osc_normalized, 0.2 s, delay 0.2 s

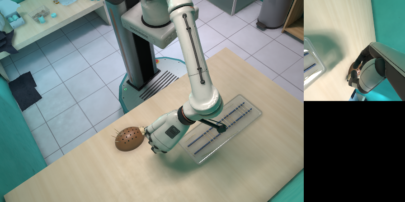R 495 -469 87, -56 15 -81, 2 -98 -19, 0, tips 24 53 155, 26 81 157, 9 62 106, -14 58 94, -30 56 84. Base. Camera 821 -728 954, -44 34 -83, 73 68 -11

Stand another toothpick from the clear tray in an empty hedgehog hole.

[0.134, 0.161, -0.046, -0.031, -0.217, -0.065, 0.99, 0.000, 0.000, 0.000, 0.000, 0.000, 0.000, 0.000, 0.000, 0.000, 0.000, 0.000, 0.000, 0.000, 0.000, 0.000, 0.000, 0.000, 0.000]
